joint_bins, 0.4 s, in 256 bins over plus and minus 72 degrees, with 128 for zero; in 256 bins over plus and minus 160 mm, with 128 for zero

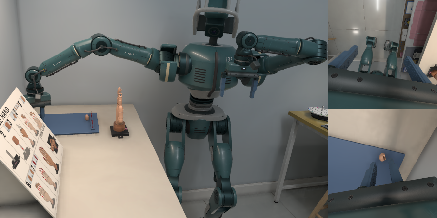R joints 138 64 132 48 4 60 -114, 211 -777 68, 0 0 -100, 63 -78 0, 29. L joints 116 25 -88 109 -63 94 -94, 350 45 280, 0 0 -100, 0 -100 0, 110. Torso joints 352. Base. Camera 1390 -327 586, -94 8 -34, 6 100 7

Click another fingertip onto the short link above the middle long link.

118 132 138 125 127 125 129 66 128 128 128 128 128 128 128 255 128 128 128 128
